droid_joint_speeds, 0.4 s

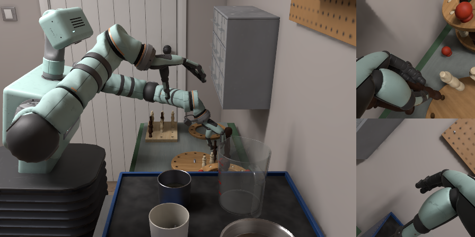R joints 92 92 -34 124 104 -87 77, 496 -236 444, 42 8 -90, 88 17 43, 81, tips 13 -10 103, 18 89 104, 3 90 105. L joints 72 39 -51 92 69 -91 77, 618 83 101, 0 0 -100, -98 19 0, 9, tips 13 -28 104, 20 -49 105, 5 -50 105. Torso joints 179. Base. Camera 484 -1071 710, -1 92 -39, 100 1 0

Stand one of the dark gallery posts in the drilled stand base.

[0.00, 0.00, 0.00, 0.00, 0.00, 0.00, 0.00, 0.00, 0.000, 0.000, 0.000, 0.000, 0.000, 0.000, 0.000, 0.000, 0.000, -0.02, -0.01, -0.01, 0.00, -0.03, 0.02, 0.00, 1.00, 0.000, 0.000, 0.000, 0.000, 0.000, 0.000, 0.000, 0.000, 0.000, 0.000, 0.000, 0.000, 0.000]
